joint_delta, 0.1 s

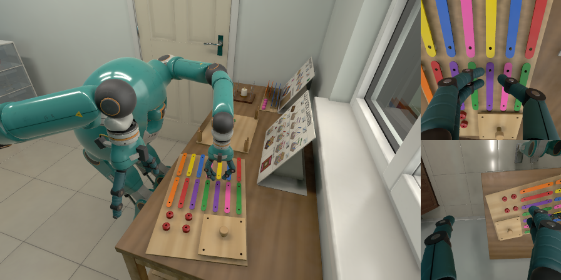R joints 116 122 -67 111 113 -104 -70, 365 -472 251, 0 0 -100, 0 100 0, 126, tips 0 -75 146, 12 74 147, -12 74 147. L joints 133 10 -94 58 -71 78 84, 495 -172 63, -1 0 -100, 98 18 -1, 23, tips 0 20 145, 12 -19 147, -12 -19 147. Torso joints 344. Base. Camera 648 -786 666, -25 78 -57, 95 32 3

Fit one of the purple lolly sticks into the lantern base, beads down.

R500500500500501500500500 L495474499461499497508501t500500500i500500500m500500500 B500500500
